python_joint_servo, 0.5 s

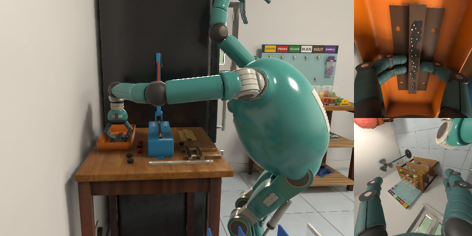R joints 160 -4 41 79 2 115 26, 119 -243 624, -49 -50 -71, 70 26 -66, 126, tips 0 -75 146, 12 74 147, -12 74 147. L joints 96 53 -64 62 -97 89 -122, 642 261 6, 0 0 -100, -88 -47 0, 25, tips 0 22 129, 12 -19 130, -12 -20 130. Torso joints 392. Base. Camera -94 1276 381, 39 -90 -21, -92 -40 1
right.servo_j([2.794, -0.070, 0.724, 1.375, 0.040, 2.009, 0.447])
right.gripper.move(0.126)
right.move_thumb(0.000, -0.075, 0.146)
right.move_index(0.012, 0.074, 0.147)
right.move_middle(-0.012, 0.074, 0.147)
left.servo_j([1.679, 0.920, -1.115, 1.079, -1.688, 1.546, -2.136])
left.gripper.move(0.025)
left.move_thumb(0.000, 0.022, 0.129)
left.move_index(0.012, -0.019, 0.130)
left.move_middle(-0.012, -0.020, 0.130)
torso.move(0.392)
base.move(0.000, 0.000, 0.000)

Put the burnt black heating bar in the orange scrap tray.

left.servo_j([1.765, 0.956, -1.094, 1.101, -1.652, 1.648, -2.126])
left.move_index(0.012, -0.020, 0.130)
